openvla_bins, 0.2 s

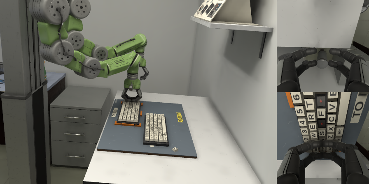R -39 54 1586, -5 89 45, -100 -6 3, 0, tips 18 -5 127, 18 6 127, -18 5 130, -18 -5 130. L -3 -83 1817, -6 93 36, -100 -7 2, 28, tips 18 22 130, 18 -22 131, -18 -22 131, -18 22 131. Base. Camera 575, 7 -95 -31

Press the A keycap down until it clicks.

128 128 128 128 128 128 0 128 128 128 128 128 128 128 128 128 128 128 128 128 128 128 128 128 128 58 128 128 128 128 128 128 128 128 128 128 128 128 128 128 128
